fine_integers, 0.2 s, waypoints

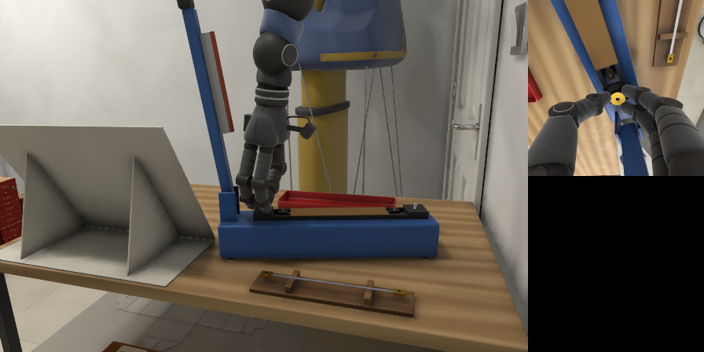R 256 -1002 109, -12 -3 -99, 15 -99 1, 16, tips 0 -20 177, 15 19 178, -15 19 178. Base. Camera 694 -1597 356, -57 78 -27, 81 58 -4
25551,-100234,10913,31064,2358,-1952,1592,0,-1975,17710,1517,1854,17797,-1517,1881,17771,0,0,0

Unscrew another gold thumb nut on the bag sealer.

25549,-100258,10940,31031,2745,-1958,1555,0,-2063,17581,1517,1999,17790,-1517,1561,17763,-2,0,2
